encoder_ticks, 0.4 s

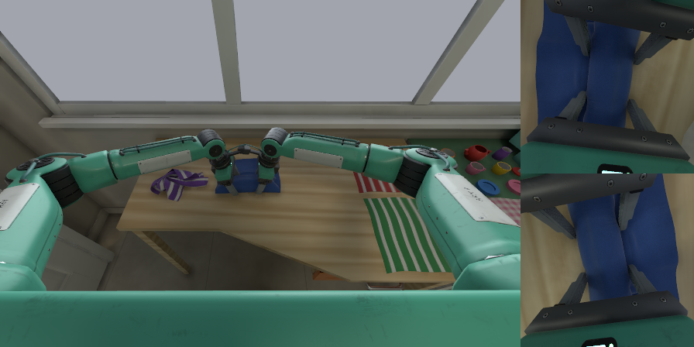R joints 66 21 -88 86 74 -69 -26, 588 5 756, 0 24 -97, 100 1 0, 79. L joints 65 34 -87 93 77 -67 -32, 583 92 756, 0 -27 -96, -100 0 0, 79. Torso joints 612. Base. Head 0 52. Camera 131 0 1395, 61 0 -79, 0 -100 0
2804,2284,1043,3023,2894,1265,1753,79,2791,2430,1057,3102,2923,1288,1685,79,612,0,0,2048,2047,2639

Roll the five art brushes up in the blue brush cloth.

2803,2287,1042,3032,2890,1264,1760,72,2787,2433,1056,3110,2922,1288,1689,71,612,0,0,2048,2047,2639
